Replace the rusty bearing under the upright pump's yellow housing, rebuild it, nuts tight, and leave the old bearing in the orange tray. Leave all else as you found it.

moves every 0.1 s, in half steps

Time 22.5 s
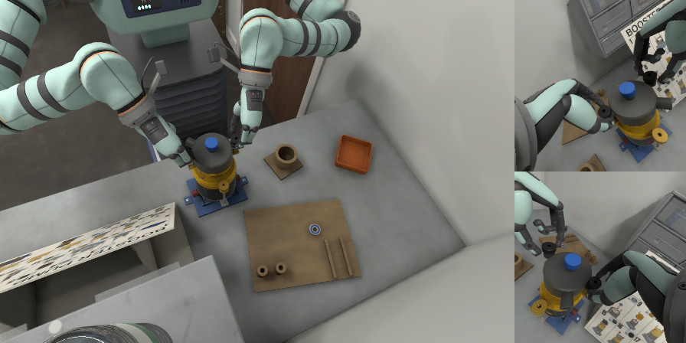C563 R475630325528595517551500414016t513519604i513559605m506537562e381615334 L500630337469595491471500596016t513480604i512441605m506463562e561614408

R498498506500526500500t500501500i500499500 L499498502500548500500t500499500i501502500e500524513
R497498508500550500500t501505499i501494499m500500499 L500498500500596500500t500494500i501507499m500500499
R501496506500558500500t500501500i500499500m500500501 L502498497499612502500t500490498i501512497m500500497
R501496506500554500500t500505499i500495499m500500499e543476487 L501496496499614502500t501488497i502514496e472506468
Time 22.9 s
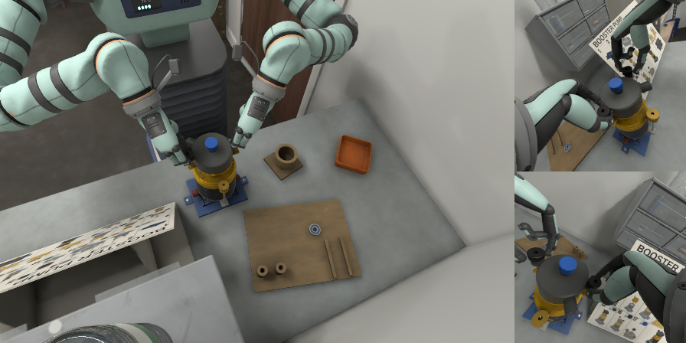C563 R475630326532595508523500403013t513522604i513557605m506537562e385611332 L500630337469595510528499596010t513476604i513443605m506463561e561618409

R499496504498534499500t501508499i501491498m500500497 L497496498500614500500t499503500i500499500m500500501
Rt501512498i501488497m500500497 L493494500498606499500t499505501
Rt501509498i501490497m500500497 L494494501497566500500t499505501
Rt501507498i501492498m500500497 Lt499504501
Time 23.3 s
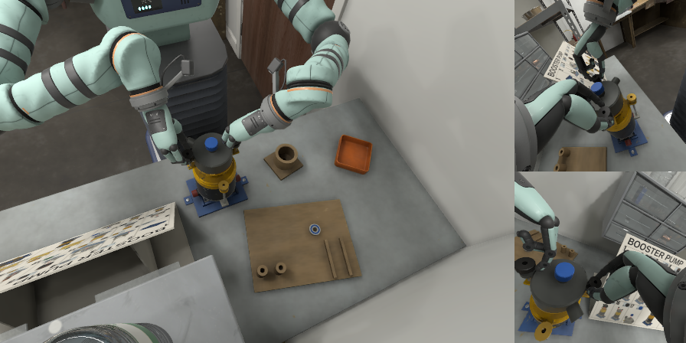C563 R475630325533594502508500400009t513524604i513555605m506537559e389609331 L500630336482595527584500554014t513479604i513442605m506463562e553614399

Rt500505499i501495499 Lt500501500
Rt499503500i500497500m500500497 L499496504500500500500t500499500
Rt499501500i500497500
Rt499500500i500498500m500500499
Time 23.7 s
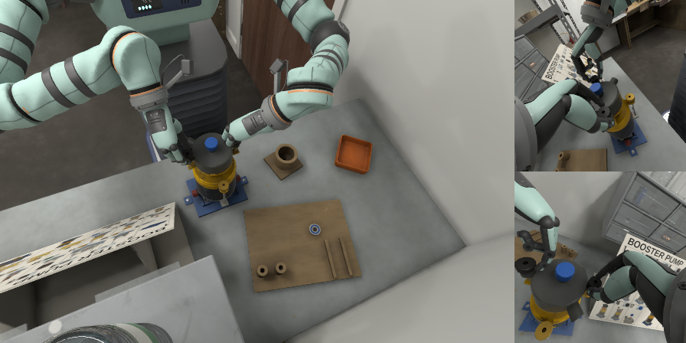C563 R475630326533594502508500400010t513524604i513556605m506537555e389609331 L500630337483595527585500553014t513479605i513442605m506463562e553614399

Rt500502499i501496499m500500502 L499498502t500497500i500502500
Rt500509498i501490497 L502498501t500495500i500504500
R499498504t501516495i502483494m500500501 L502498501t500495500
Rt502519494i503480493m500500498 Lt500498500i499500500
Rt501519493i503479492 Lt500494498i501506498m500500499
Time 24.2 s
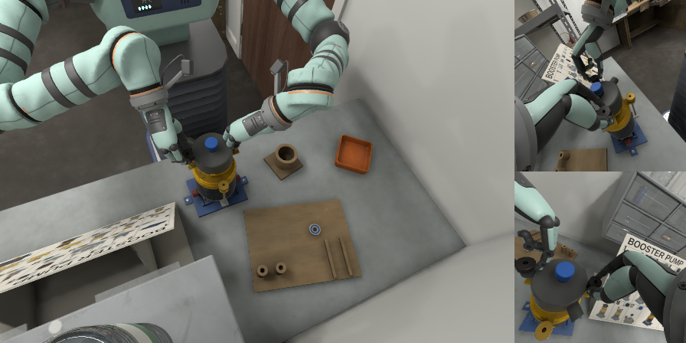C563 R475630326533594502508500400008t513525604i513555605m506537557e389609331 L500630336483595528585500553011t513477605i513443605m506463562e553614399

Rm500500498 Lt501487496i502513496m500500497
R500496503502492501500m500500498 L502498501500492500500t501481493i503519493
R502496501502452501500 L503496502500452500500m500500497e519520527
R500498500500410500500 L504496505500408497500t501481493i503519493m500500497
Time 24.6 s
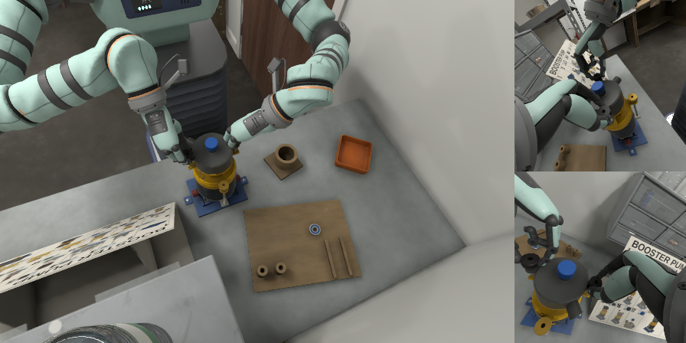C563 R475630326531595509523501403008t512526604i512556605m506537554e386611332 L500630336479594525575500566008t514475604i513445605m506463559e555616401

R501496498498388499500m500501499 L504496505498388499500t501480493i503520493
R504496498498384499500e483532515 L504494508499386502500m500500497e532500540
R504496498500384497500 L504494508499386502500i502519493e516488515
R506494499501386498500 L502494507500386500500t501481493m500500497e501470486
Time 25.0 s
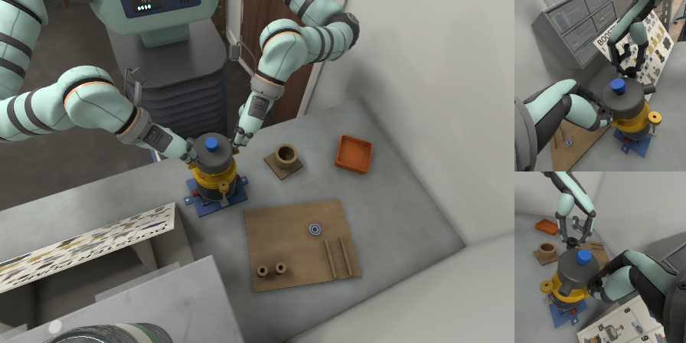C563 R475630325514595529589501455008t512526603i512556605m506538553e382618335 L500630337468595501500499600008t513475604i513445605m506463556e562616410

R504494501498386499500 L501494508500384500500
R505494504500394497500 L501494508498392499500
R505492504500434497500 L501492506498434499500m500499498
R502492504498476499500 L501490506498476499500
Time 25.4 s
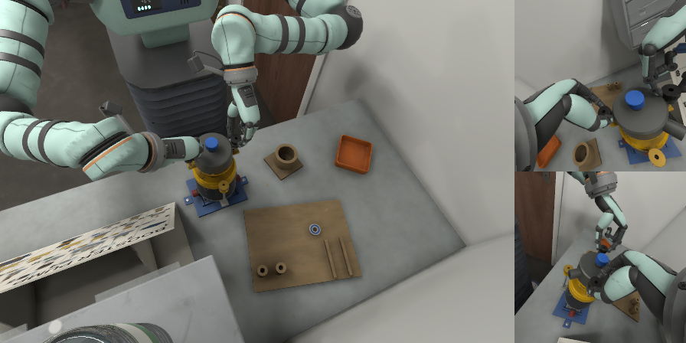C563 R475630325493594532597499524008t512526603i512556605m506538553e395614332 L500630336476595479434500575008t514475604i513446605m506463554e558606401

R501492506 L502492507500496500500
hold
hold
L501490506
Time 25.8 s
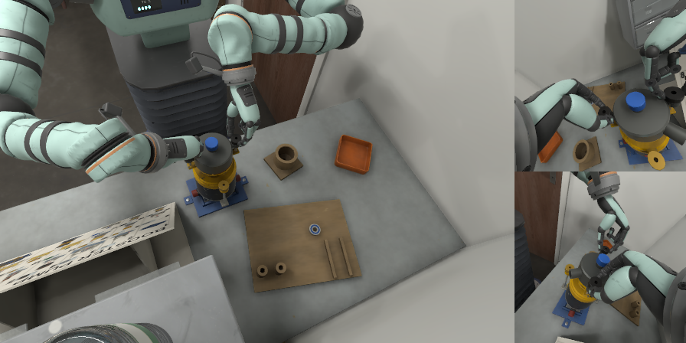C563 R475630325492595531597499526008t512526604i512555605m506538553e395614332 L500630336477595478433500574009t514475604i513446605m506462553e558605400

L501488506
hold
hold
R501496506t502509497i502489497 L502494507t500489497i502510497
R501500506t501500500i500499500 L502500507t500499500i500501500
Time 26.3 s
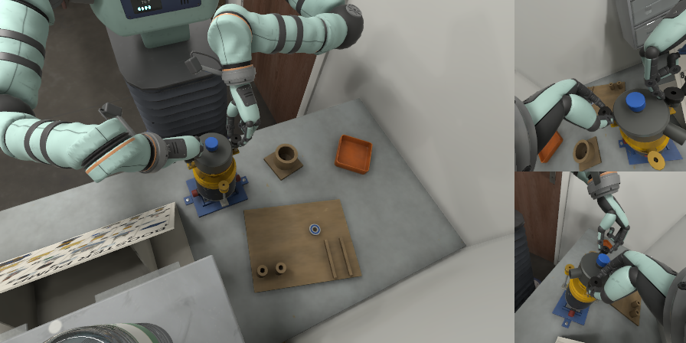C563 R475630325492595531597499526009t512525604i512555605m506538553e395614332 L500630336477595478433500574009t514475604i513446605m506462553e558605400

Rt500499500i500501500 Lt500501500i500499500
R499498504500508500500t500499500i500502500 L502498504502508501500t500501500i500499500
R498498503500550503500e465522509 L502500501502548501500t500502500i500499500
R496498502500592503500 L503500500502592501500t499501500
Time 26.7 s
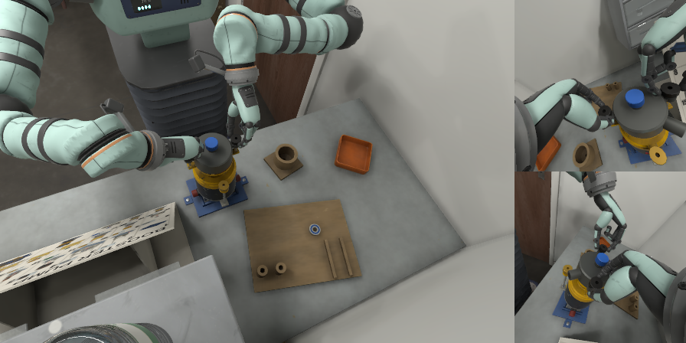C563 R475630325496595532600501509012t511523604i512558605m506538553e392616333 L500630337473595483445500583012t514478605i513443605m506462553e560609403

R495498504500610500500 L503498500500612500500e524554551
R494498505498614499500 L501496498499616502500
R494498505498614499500e470486502 L499496494499616502500i500501499
R496496505501614498500e505478494 L498494493499614502500e470510470
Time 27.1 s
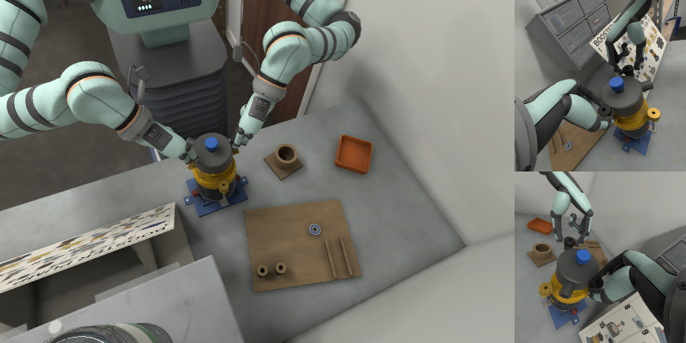C563 R475630326521595523572500431012t512523604i512559605m506538553e379616335 L501630337470595510527499596014t514478605i513441605m506462553e562616409

R496496505501614498500 L496496495499614502500
R496496505500606500500 L497496498499608502500
R498494503498566499500i500498500 L496496502499566502500
R500494503498524499500 L498496503499522502500
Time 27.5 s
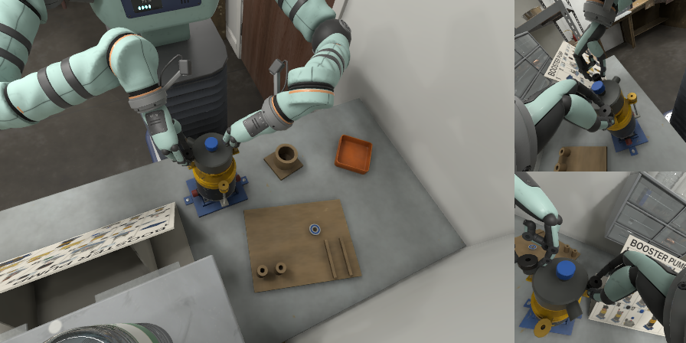C563 R475630326533594503510500400012t512523604i512558605m506538553e388607331 L500630336482594527584500554013t514478605i513442605m506462553e553614399

Lt500501500m500501502
Lm500501503
Rt501501501m499499509 Lt499497500i500500501m499501510
Rt501503501 Lt499495500i500506501
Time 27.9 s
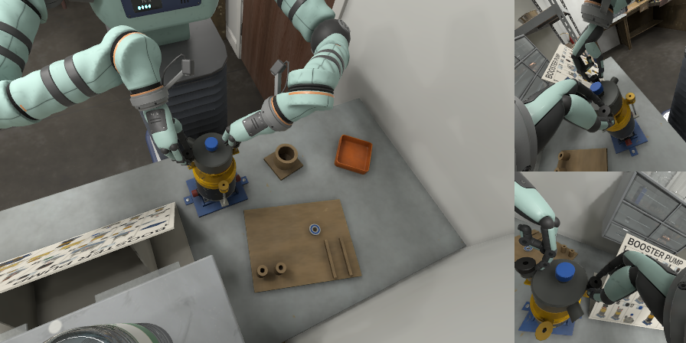C563 R475630326533594502508500400012t512523604i512558605m506537554e388607331 L500630336483595527585500553013t513478605i513442605m506463556e553614399

Lt499495500i500508501
Rt501503499i501495499 Lt499500500i501506500
Rt502511497i502487497m500500499 Lt500492498i501507498m500500499
Rt502518493i503480493m500500497 Lt502483494i503515494m500500497
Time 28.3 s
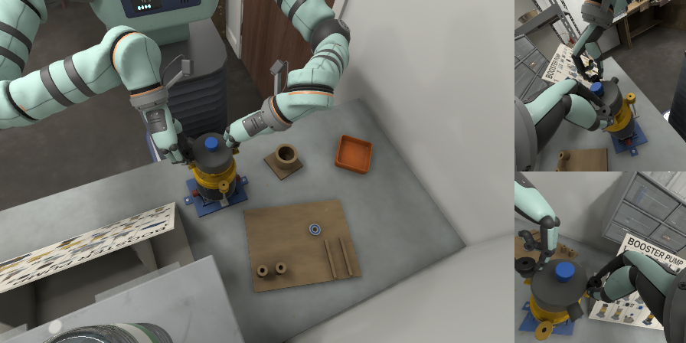C563 R475630326533594502508500400009t512525604i513556605m505536561e388607331 L500630336483595527585500553010t513477605i513445606m505463562e553613399

Rt502520493i503480493 Lt503476491i504521491
R499496504t502521493i503480493m500500497 Li503520492m500500497
Rm500500497 Li502521492m500500497
hold
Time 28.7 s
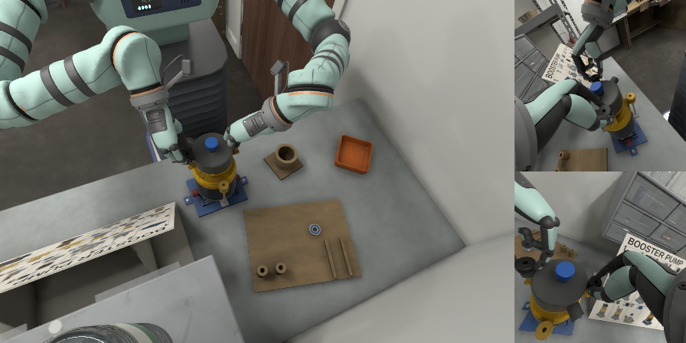C563 R475630326533594502508500400008t512526604i514556605m505537557e388607331 L500630336483595528585500553008t513475604i512445605m505463558e553614399

R500496503500492500500m500500497 L498496503500492500500m500500497
R502498501502452501500 L502496504501452498500
R501498498502408501500e446552521 L504496505501408498500e543520553
R501496498498388499500t504519493i503479492m500501498 L502494507498390499500m500500498
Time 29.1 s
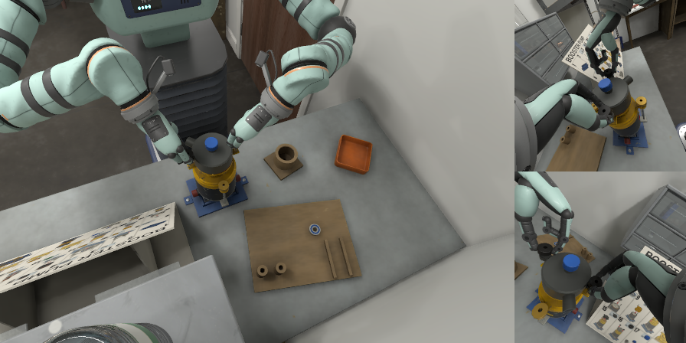C563 R475630326526595518552502415007t511526604i514556605m505537555e382612333 L500630336473595518551499586008t513475604i512445605m505463556e558616405

R504496498500386497500 L503494510497386500500e534496541
R504496498500386497500e516524505 L500496510499386502500e518484516
R506494499500384497500 L500496507499386502500m500499498e499472484
R506496502500386497500 L500496507500386500500
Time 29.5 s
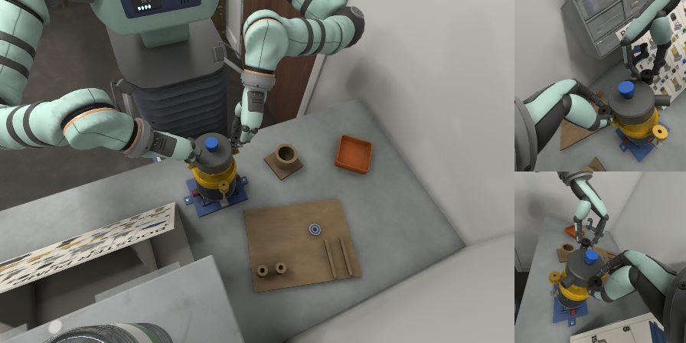C563 R475630325504594533599501485008t511526604i515555605m505538553e384617334 L500630337469595490467499595008t513475604i512445605m505463554e563612409

R506494505500394497500 L500494507500392500500
R504492505498434499500 L498492506498434499500
R501492506497476500500t506520492 L499492504500478497500
L499494504501496498500
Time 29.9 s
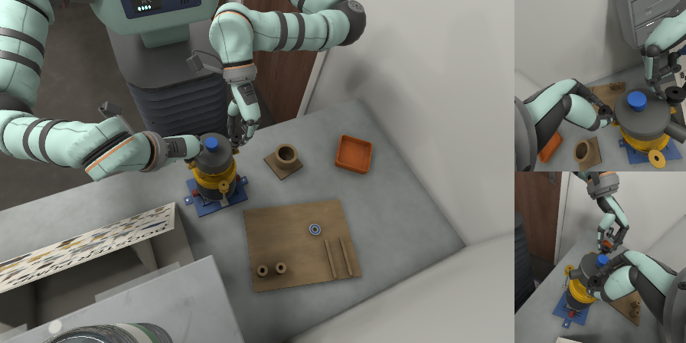C563 R475629325492595531597500526008t513526604i515555605m505538553e395613332 L500629337476595478433500574008t514475604i512445605m505462553e559603401

hold
hold
hold
hold
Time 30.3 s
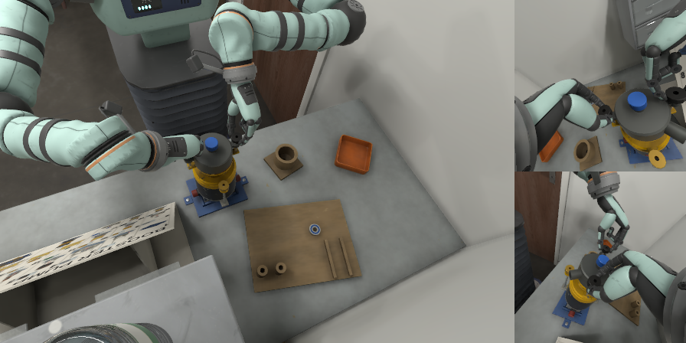C563 R475629325492595531597500525008t515526604i515555605m505538553e395613332 L500629337476595478433500574008t514475604i512445605m505462553e558603400

L499494502
hold
L499494504
hold
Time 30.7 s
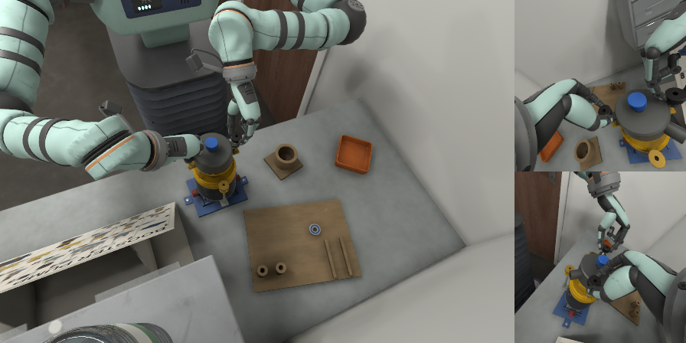C563 R475629325492595531597500525008t515526604i515555605m505538553e395613332 L500628337476595478433500574008t514475604i512445605m505462553e558603400

hold
hold
R498476503500508500500t501517494i500482493 L495484509500504500500t501481493i504520492
R495458504500516500500t501516495i500483494 L491474521500510500500t500482494i503518493
R487458507500518500500t501515496i501484495 L483488545500516500500t500483495i503517494
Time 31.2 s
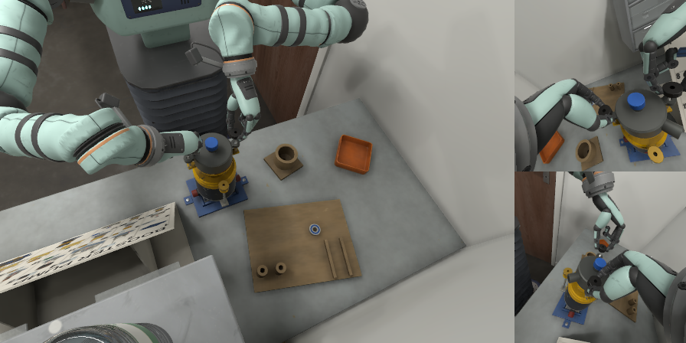C563 R475625325494595532598500519008t515525604i512555605m505537553e393611331 L500626339476595479435500576008t513475604i513445605m505462553e559601401

R477468510500518500500t501514496i502486496 L474514566500520500500t500484495e514522521
R465490513500520500500t501514496 L473532568500522500500t501484495i503516495e512540524
R457512517501524498500 L475544562502522501500i502515495
R452530516501528498500t500513496i502487496e435534523 L478560551502522501500t502485495
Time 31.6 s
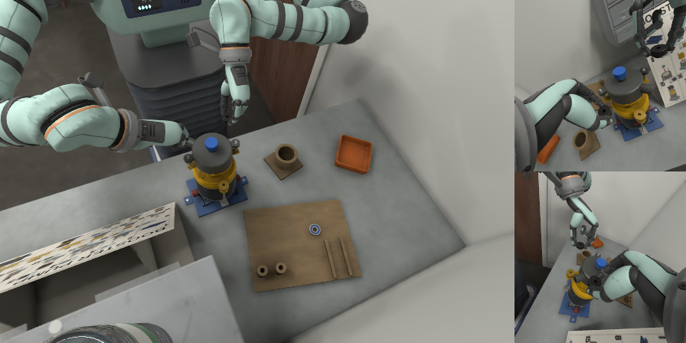C563 R468623328500595532600499503009t515525604i512555605m505537553e382611333 L494632353472595483448500586009t512475604i513445605m505462553e562608406

R451542518502532501500e432538529 L481576544500524500500
R457552517502534501500e436538534 L486586535500526500500
R463560515500534500500e441540538 L490592525500528500500i502514496
R470564512500534500500e449540539 L493596520500528500500t501485496
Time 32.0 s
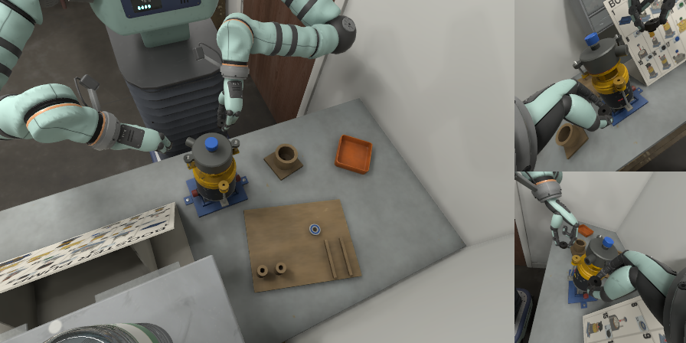C563 R459635331508595531597499477009t514525604i512555605m505537553e367620340 L491652360469595489466500594009t513475604i512445605m505462553e563624418

R476568512502534501500t499512496e459542539 L496596515500526500500
R481572508502534501500 L497596510500526500500
R484572508499534502500 L498596506500526500500
R487572507499536502500 L499586504500524500500e500516526
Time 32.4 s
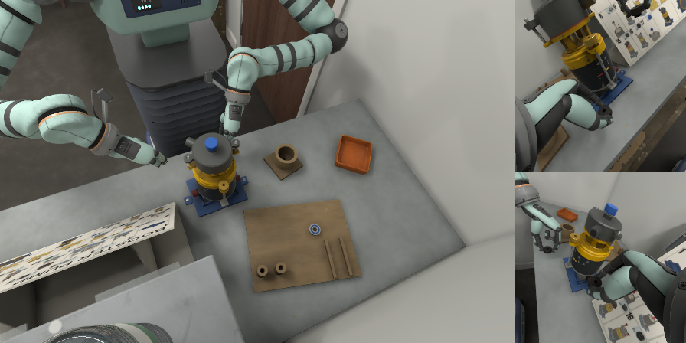C563 R454651333516594529588500452009t513525604i512555605m505537553e358629350 L490674362468595496486500599009t513475605i512445605m505462553e563634429

R491572505500536500500 L500572503500520500500e499508514
R492572504500536500500 L502550501e497510508
R492574504499536502500 L500530503500504500500
R494574505499536502500e506562558 L499512502
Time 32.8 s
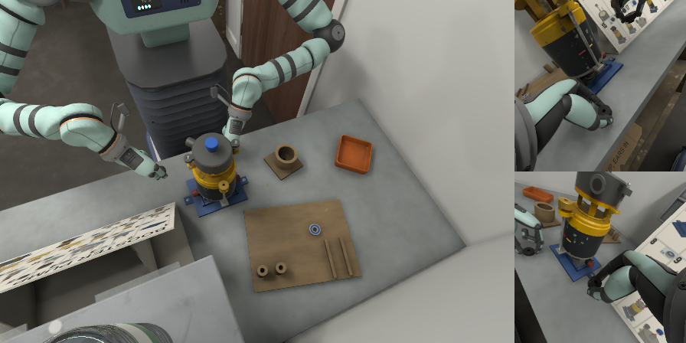C563 R453668333523594524571501430009t513525604i512555605m505537553e356640360 L490686363468595499496500600009t513475605i512445605m505462553e563636431

R496570505497534500500
R498564503497530500500
R499556502499526502500 L500500500
R500542503500516500500
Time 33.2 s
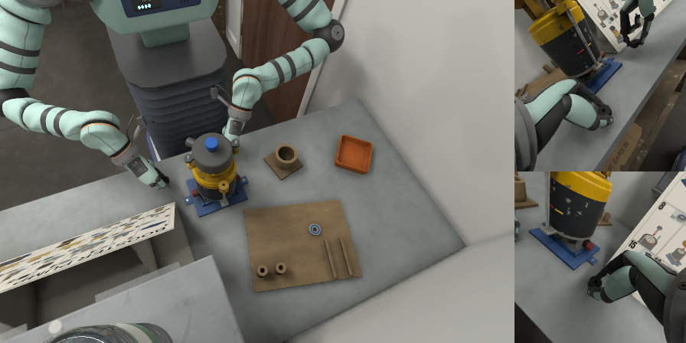C563 R452683333528595518553500415009t513525604i513555605m505537553e359652372 L490687363468595499496500600009t513475605i512445605m505462553e563636431

R500528503500506500500
R500514500
hold
hold
